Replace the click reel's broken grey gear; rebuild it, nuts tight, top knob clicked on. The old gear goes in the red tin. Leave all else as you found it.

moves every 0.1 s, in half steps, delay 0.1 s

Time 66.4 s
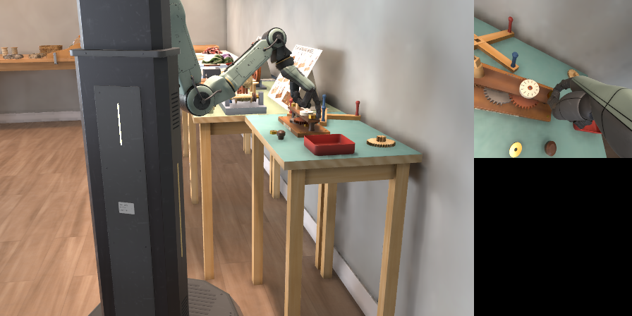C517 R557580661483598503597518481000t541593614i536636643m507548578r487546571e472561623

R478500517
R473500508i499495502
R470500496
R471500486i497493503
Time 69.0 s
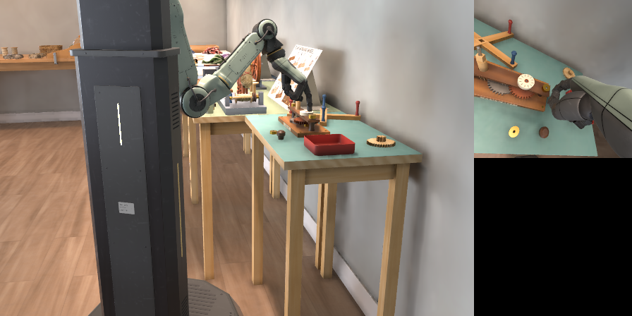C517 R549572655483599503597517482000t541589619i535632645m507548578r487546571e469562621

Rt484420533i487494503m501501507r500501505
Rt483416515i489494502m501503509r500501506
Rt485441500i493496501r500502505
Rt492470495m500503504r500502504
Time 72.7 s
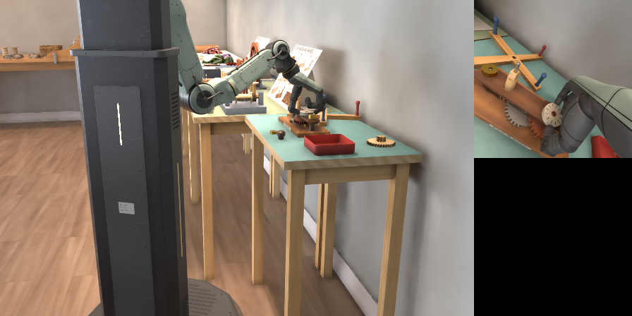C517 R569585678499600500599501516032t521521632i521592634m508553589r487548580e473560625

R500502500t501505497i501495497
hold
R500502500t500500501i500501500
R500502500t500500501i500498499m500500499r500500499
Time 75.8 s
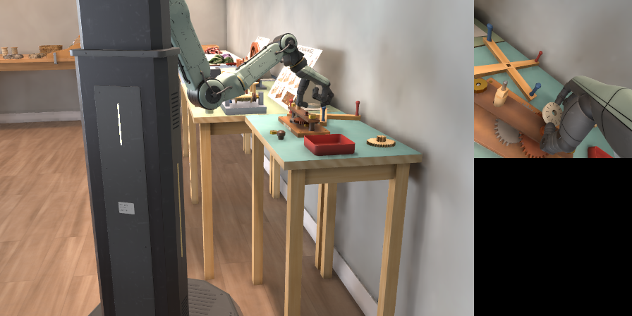C517 R579580681499600500599501516028t522524629i522589630m508554576r487552568e485555631

R555514517
R548526515
R555540517501500498500
R564550521
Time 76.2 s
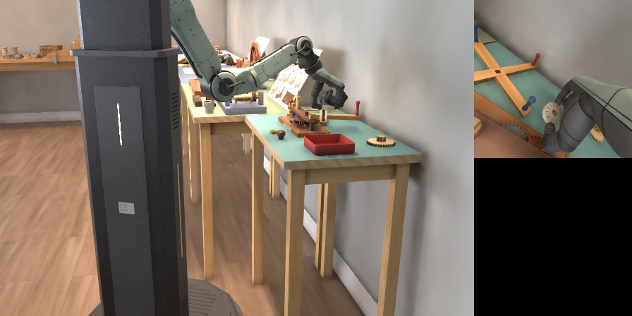C517 R590584685499600499599502516028t522524629i522589630m508554576r487552568e491551634

R564554521
R557552519
R541544513
R523536508
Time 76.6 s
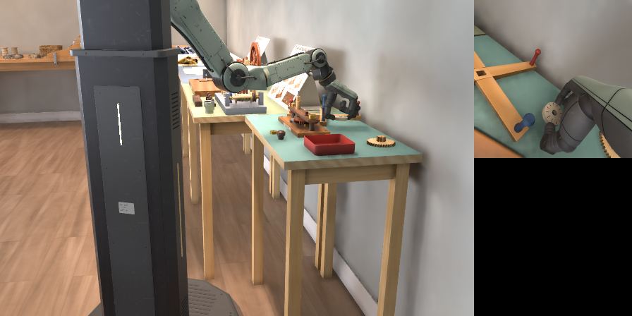C517 R605596689498600499599502516028t522524629i522589630m508554576r487552568e502543639

R509526504
R502518499
R498510499
R498504501
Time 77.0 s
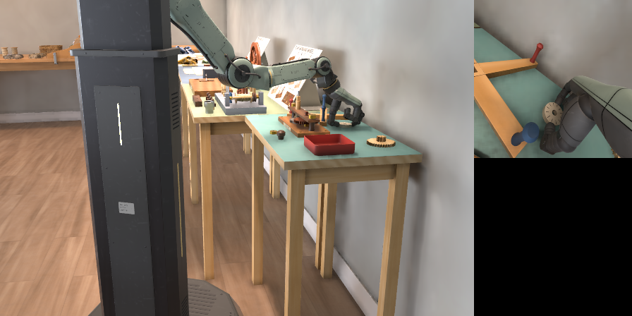C517 R607602690499600500599501516028t522524629i522589630m508554576r487552568e503542639

hold
hold
Rt500502500i501498500
Rt499500500i500499500
Rt500499500i500501500
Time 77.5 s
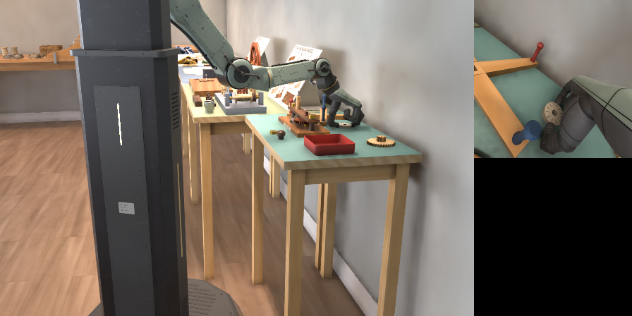C517 R607602690500600500599500516028t522524629i522589630m508554576r487552568e503542639

hold
Rt500499499i500501501
Rt499498500i499502502
Rt498497503i499503505
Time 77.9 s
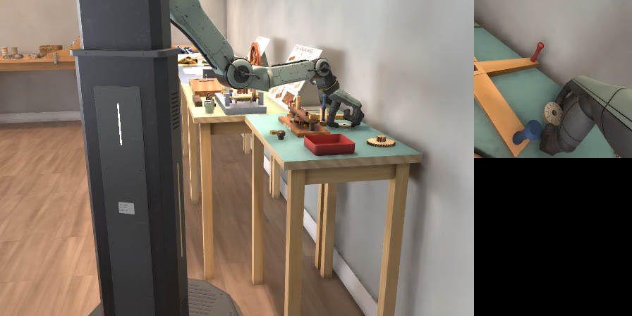C517 R607602690500600500599500516030t522523629i522589630m508554576r487552568e503542639

Ri498504505
Rt500499502i499505505
Ri499506504
hold
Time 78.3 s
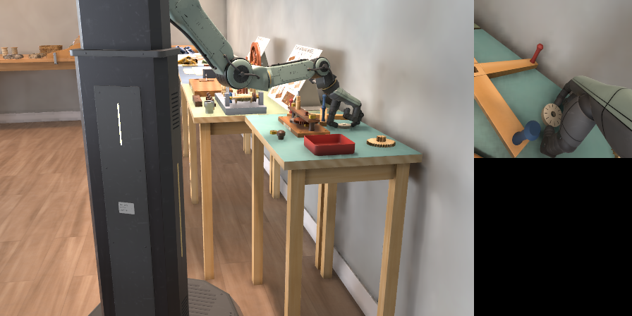C517 R607601690500600500599499516032t520520632i521589634m508554576r487552568e503542639

R501508498i498507503
R501506498
Ri498508502
R500504500
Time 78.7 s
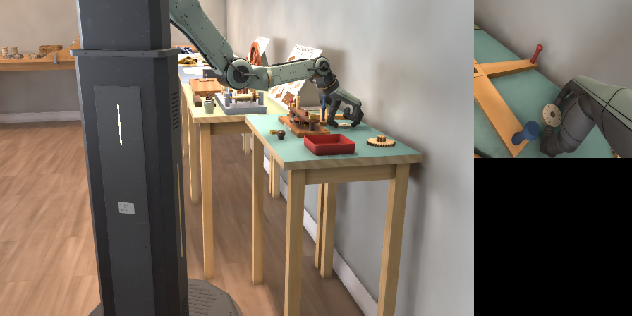C517 R607600690501600501599499516033t521520632i521591635m508554576r487552568e503543639

R500502500i499507501
R500496500
R502488499
R502482499i500499499m500500501r500499501
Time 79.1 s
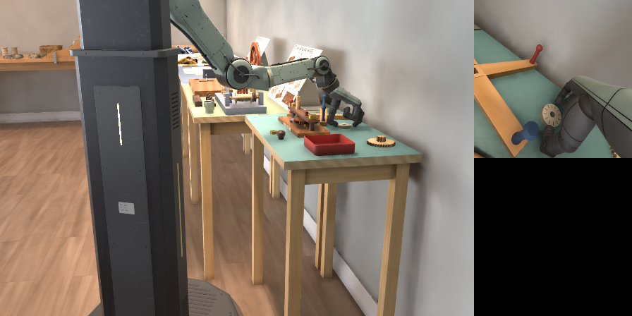C517 R607599690500600500599500516037t521520632i520598636m508554576r487552568e503543639

R500478500i501495497m500499506r500498505
R500484500m500500507r500499506
R500492500i501496499m500500507r500499506
Rm500500507r500499506
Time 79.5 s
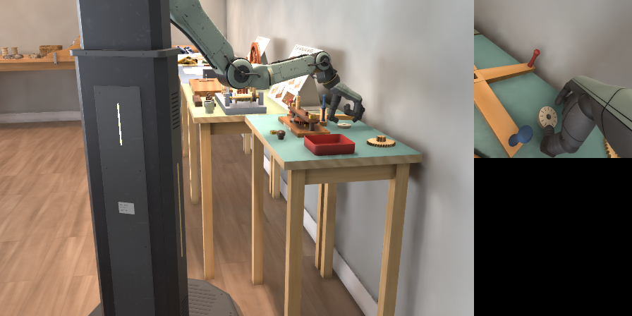C517 R607596690500600500599500516034t521520632i521593633m508554582r487550573e503542639

Ri500499500m500499506r500498505
Rr500499504
R494494495t501504497i501497497m500499502
R485486490t501505497i501495497
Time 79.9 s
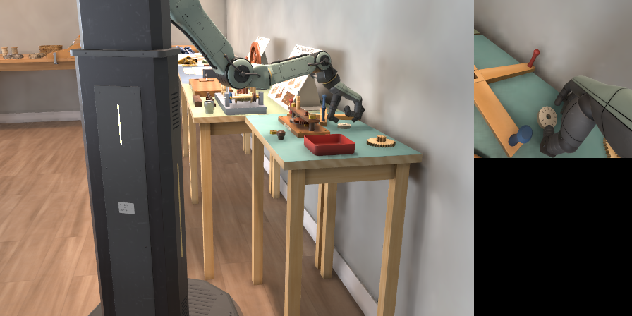C517 R607596690500600500599500516033t521520632i521591633m508553589r487548579e503542639

R473476479500502500500t501505498m500500501
R457464467500504500500i500497499
R448456457500506500500i500497500
R442456452500506500500
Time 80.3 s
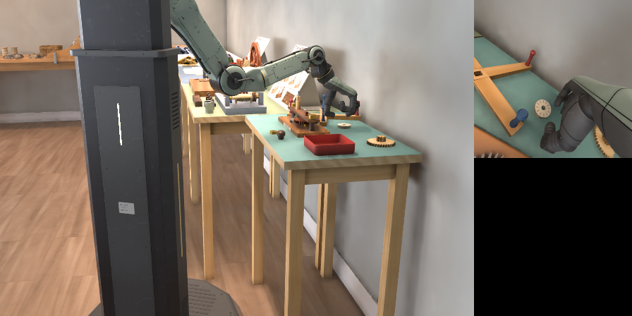C517 R600589684501600500599499514025t522526629i522586630m508552590r487549579e497547636

R437464449499506502500t500503499
R433474447499508502500i500498499m500500499
R429482443499508502500t500501500i500499500m500500499
R426486440499508502500i500499500
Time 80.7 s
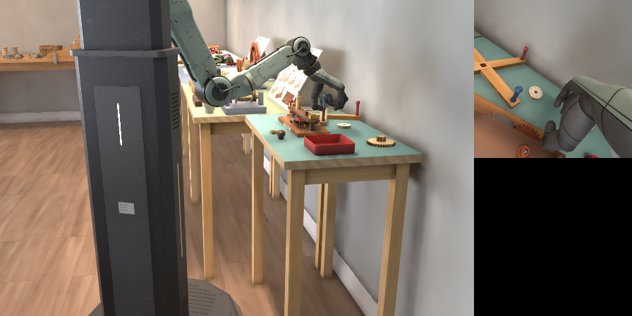C517 R584581671501600501600499508020t522528628i523583630m508553589r487549579e483556627

R434490446499506502500t500500501i500501500m500500501
R448498457499504502500t500501500m500500501
R465510473499504502500
R483524486
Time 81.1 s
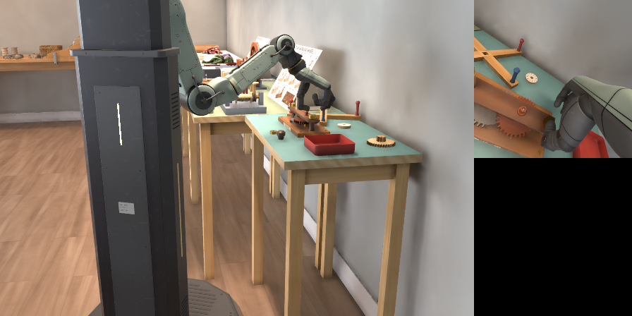C517 R572581662501600501600499504021t522529629i523584630m508553590r487549579e472561621

R494528495
R498526501
R500520500
hold
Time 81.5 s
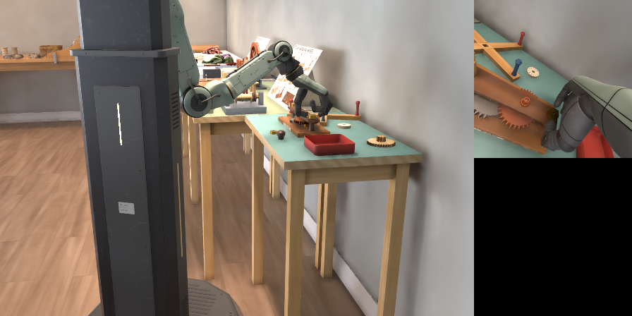C517 R571586661500600500600500503021t522529629i523584630m508553590r487549579e470561620

hold
hold
Rt500503500i500497500
Rt500505500i500495500
hold
